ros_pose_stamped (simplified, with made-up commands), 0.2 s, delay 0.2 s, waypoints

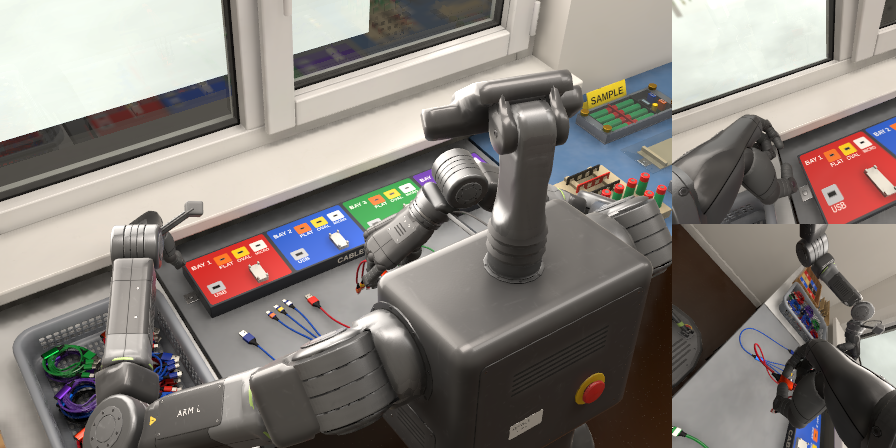R 332 -48 139, 23 0 -97, 1 100 0, 2, tips 18 34 106, 18 58 108, 6 45 63, -10 43 56, -22 42 51. L 611 210 106, 12 -41 -91, -99 1 -14, 13, tips 17 -27 106, 17 -67 108, 6 -43 75, -10 -40 66, -22 -39 60. Base. Camera -482 551 1160, 64 -39 -67, -52 -85 0
right_pose: {position: {x: 0.3318, y: -0.0476, z: 0.1389}, orientation: {x: 0.005, y: 0.993, z: -0.001, w: 0.117}}
right_gripper: {position: 0.0023}
right_thumb: {thumb_x: 0.0177, thumb_y: 0.0339, thumb_z: 0.1063}
right_index: {index_x: 0.0184, index_y: 0.0579, index_z: 0.1081}
right_middle: {middle_x: 0.0063, middle_y: 0.0445, middle_z: 0.0630}
right_ring: {ring_x: -0.0098, ring_y: 0.0428, ring_z: 0.0560}
right_little: {little_x: -0.0220, little_y: 0.0421, little_z: 0.0511}
left_pose: {position: {x: 0.6113, y: 0.2096, z: 0.1056}, orientation: {x: 0.675, y: -0.705, z: 0.193, w: 0.101}}
left_gripper: {position: 0.0125}
left_thumb: {thumb_x: 0.0171, thumb_y: -0.0275, thumb_z: 0.1062}
left_index: {index_x: 0.0172, index_y: -0.0666, index_z: 0.1081}
left_middle: {middle_x: 0.0063, middle_y: -0.0434, middle_z: 0.0746}
left_ring: {ring_x: -0.0099, ring_y: -0.0399, ring_z: 0.0657}
left_little: {little_x: -0.0217, little_y: -0.0389, little_z: 0.0599}
base: {forward: 0.0000, left: 0.0000, turn_left: 0.000}

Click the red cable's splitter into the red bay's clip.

right_pose: {position: {x: 0.3754, y: 0.0429, z: 0.1689}, orientation: {x: 0.005, y: 0.980, z: -0.002, w: 0.198}}
right_gripper: {position: 0.0006}
right_thumb: {thumb_x: 0.0182, thumb_y: 0.0415, thumb_z: 0.1024}
right_index: {index_x: 0.0198, index_y: 0.0503, index_z: 0.1043}
right_middle: {middle_x: 0.0063, middle_y: 0.0445, middle_z: 0.0634}
right_ring: {ring_x: -0.0099, ring_y: 0.0429, ring_z: 0.0559}
right_little: {little_x: -0.0214, little_y: 0.0414, little_z: 0.0514}
left_pose: {position: {x: 0.6124, y: 0.2113, z: 0.1056}, orientation: {x: 0.676, y: -0.705, z: 0.189, w: 0.101}}
left_gripper: {position: 0.0128}
left_thumb: {thumb_x: 0.0171, thumb_y: -0.0277, thumb_z: 0.1065}
left_index: {index_x: 0.0171, index_y: -0.0672, index_z: 0.1076}
left_middle: {middle_x: 0.0060, middle_y: -0.0437, middle_z: 0.0744}
left_ring: {ring_x: -0.0100, ring_y: -0.0397, ring_z: 0.0663}
left_little: {little_x: -0.0216, little_y: -0.0393, little_z: 0.0597}
base: {forward: -0.0006, left: 0.0004, turn_left: 0.000}
